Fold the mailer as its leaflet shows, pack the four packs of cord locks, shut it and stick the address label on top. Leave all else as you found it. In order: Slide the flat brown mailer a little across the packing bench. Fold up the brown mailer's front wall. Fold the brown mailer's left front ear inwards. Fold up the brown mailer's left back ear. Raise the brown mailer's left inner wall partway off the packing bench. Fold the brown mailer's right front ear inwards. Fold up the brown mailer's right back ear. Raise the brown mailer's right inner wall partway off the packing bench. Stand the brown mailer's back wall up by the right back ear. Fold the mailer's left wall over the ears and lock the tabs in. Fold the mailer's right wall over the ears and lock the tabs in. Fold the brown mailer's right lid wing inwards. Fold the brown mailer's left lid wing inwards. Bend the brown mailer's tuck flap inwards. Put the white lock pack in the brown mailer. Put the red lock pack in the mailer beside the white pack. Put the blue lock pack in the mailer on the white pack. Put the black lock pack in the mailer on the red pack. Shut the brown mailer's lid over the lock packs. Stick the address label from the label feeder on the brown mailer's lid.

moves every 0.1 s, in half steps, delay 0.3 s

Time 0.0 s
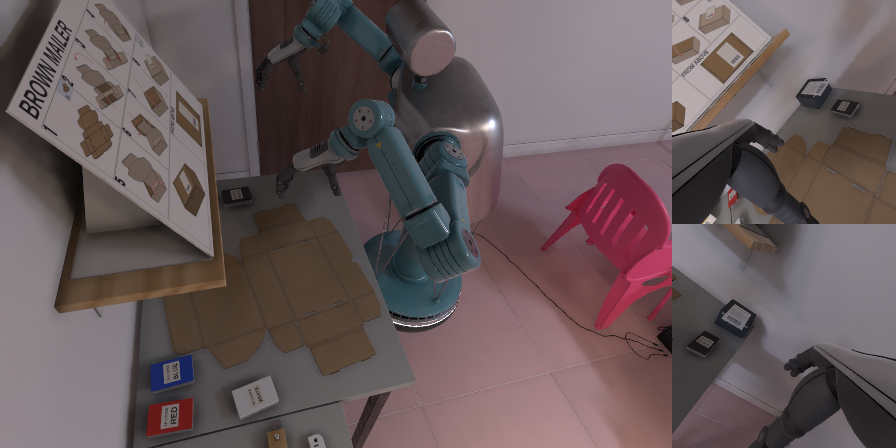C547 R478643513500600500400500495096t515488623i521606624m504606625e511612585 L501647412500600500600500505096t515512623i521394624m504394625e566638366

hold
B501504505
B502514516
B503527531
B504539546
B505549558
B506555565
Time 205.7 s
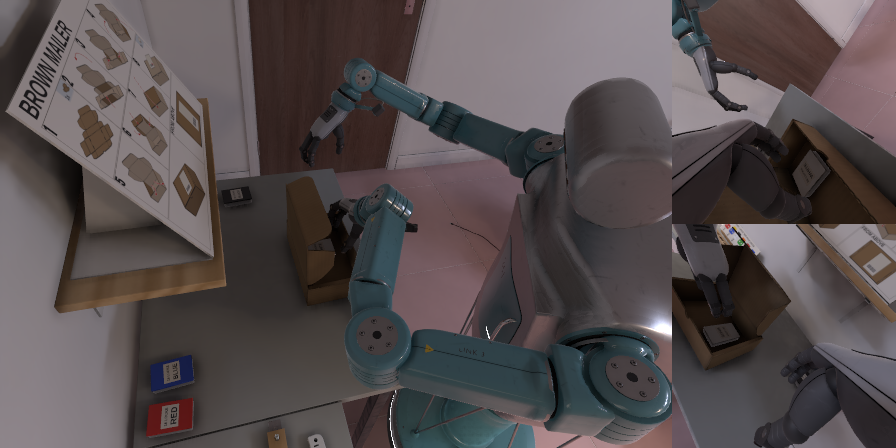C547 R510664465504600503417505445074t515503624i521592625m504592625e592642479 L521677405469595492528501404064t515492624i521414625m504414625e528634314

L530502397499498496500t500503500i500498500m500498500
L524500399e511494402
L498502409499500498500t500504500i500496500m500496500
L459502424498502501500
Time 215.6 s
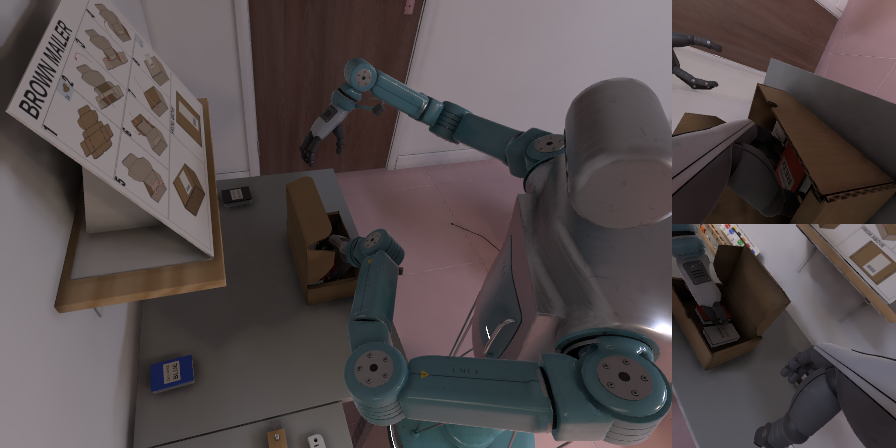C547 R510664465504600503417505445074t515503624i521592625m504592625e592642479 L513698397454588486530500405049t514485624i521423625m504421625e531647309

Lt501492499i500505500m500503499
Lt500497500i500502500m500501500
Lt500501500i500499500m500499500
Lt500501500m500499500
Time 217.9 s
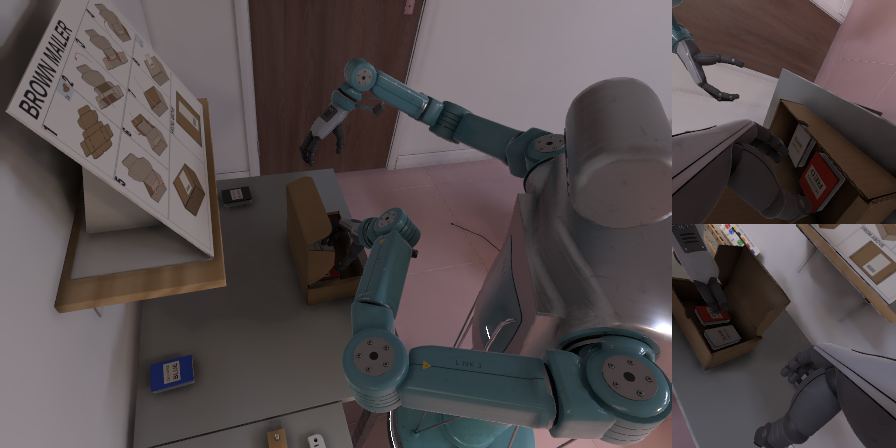C547 R510664465504600503417505445074t515503624i521592625m504592625e592642479 L519682398454588486529500404062t515492625i521415625m504415625e529640311

L541500397500498496500i500498500m500498500e498506415
L535502398500498496500t500503500i500498500m500497500e503504411
L503502409t500504500i500497500m500496500
L467502423498500501500t500503500
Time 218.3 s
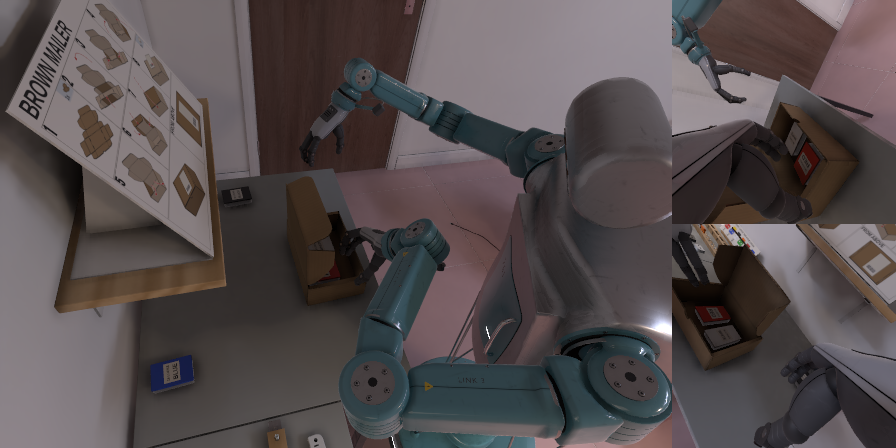C547 R510664465504600503417505445074t515503624i521592625m504592625e592642479 L529677383455589487529501404067t515494625i521412625m504412625e527638301

L434502433497500503500t500502500i500497500
L414502440497500503500
L404500444498498505500i500499500
L404500448498498505500
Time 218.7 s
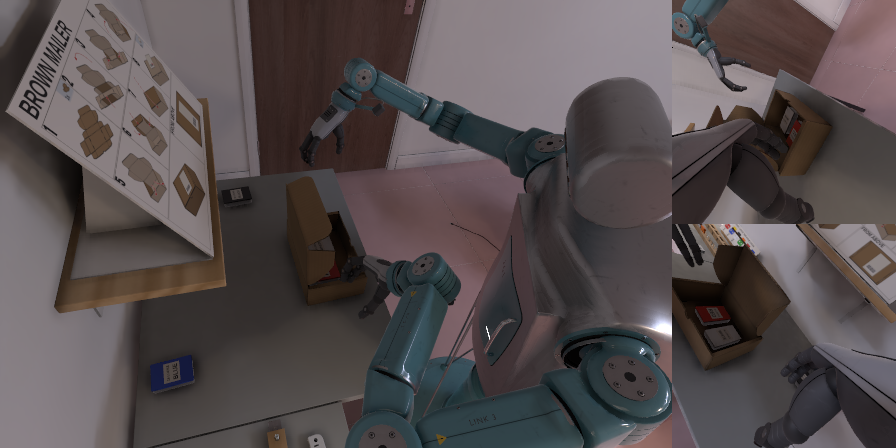C547 R510664465504600503417505445074t515503624i521592625m504592625e592642479 L527677365456589487530501404074t515498625i521409625m504408625e529638282

L402500453498500505500e517480453
L398502461498500507500e512480468
L396502466498500507500
L396500468498500507500
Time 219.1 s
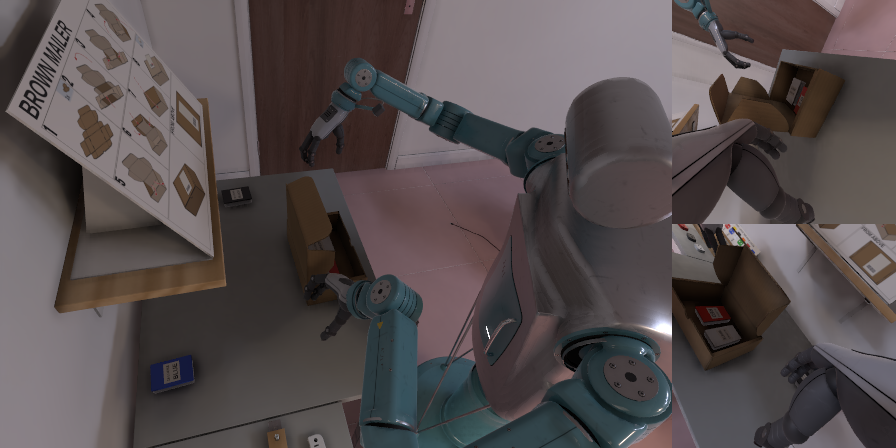C547 R510664465504600503417505445074t515503624i521592625m504592625e592642479 L507677353453587485530500405076t515498625i521408625m504408625e534634266

L396500468498500507500
L395502469
L398514472500498504500
L402526472498498507500
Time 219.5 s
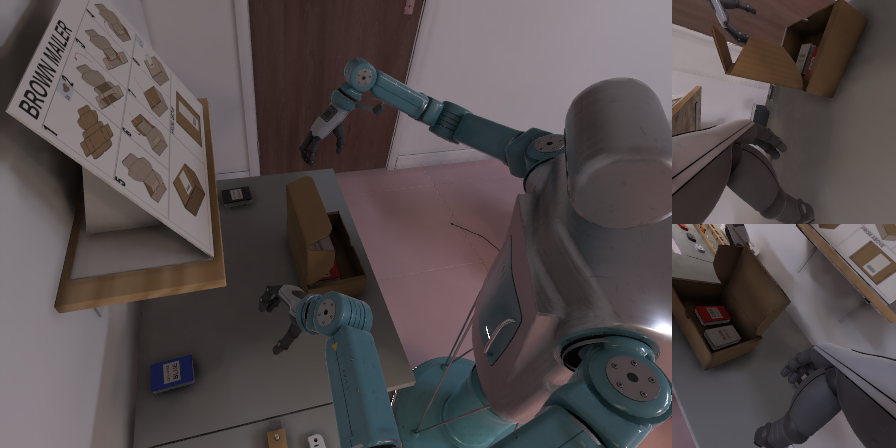C547 R510664465504600503417505445074t515503624i521592625m504592625e592642479 L484677346449585484530500405076t515498625i521408625m504408625e535631261

L405532473498500507500
L405526473498500507500e483502536
L402518472498500505500
L404512472498500505500
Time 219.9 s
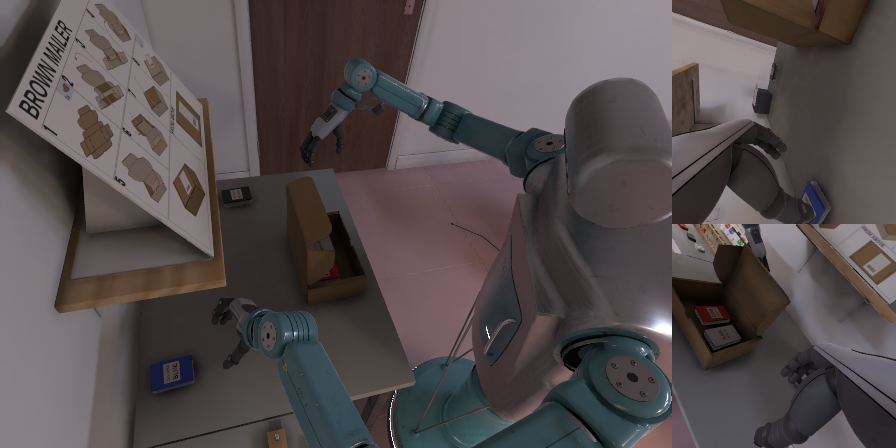C547 R510664465504600503417505445074t515503624i521592625m504592625e592642479 L462681339446582482531500405076t515498625i521408625m504408625e534631264

L430526479498500505500
L462542491
L486534497
hold
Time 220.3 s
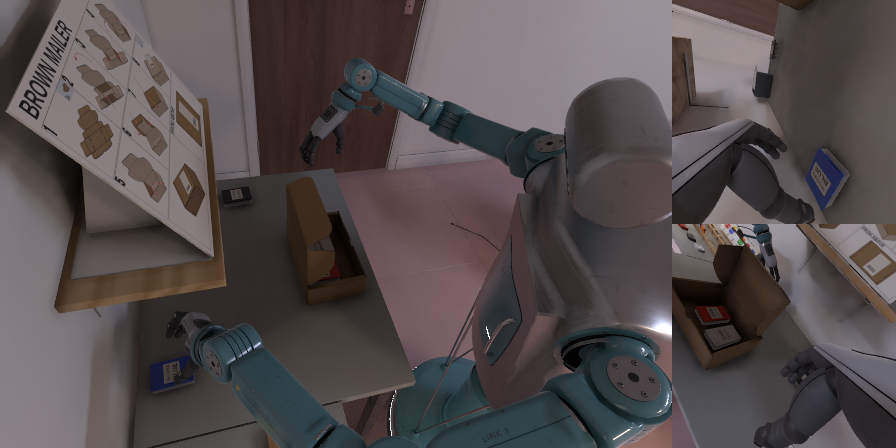C547 R510664465504600503417505445074t515503624i521592625m504592625e592642479 L442684333443580481531500405076t515498625i521408625m504408625e530632273

hold
hold
hold
hold
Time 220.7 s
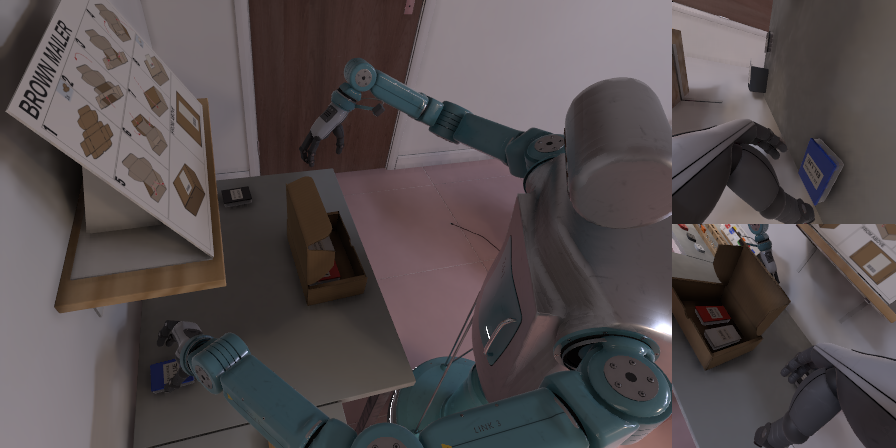C547 R510664465504600503417505445074t515503624i521592625m504592625e592642479 L439690332443580481531500405076t515498625i521408625m504408625e529635278

L501526502
L503550503500498500500t500498500i500503500m500502500
L503554503i500502500m500501500
L501538502t500493500i500504500m500503500
L500520500t500499500i500501500m500501500
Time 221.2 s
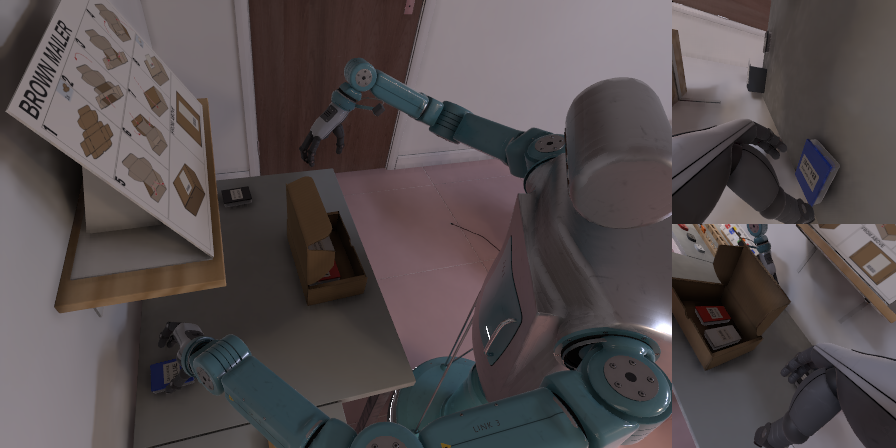C547 R510664465504600503417505445074t515503624i521592625m504592625e592642479 L439693333443580481531500405075t515498625i521408625m504408625e529636278

hold
Li500499500
Lt500498500i500503500m500503500
Lt500496500i500505500m500505500
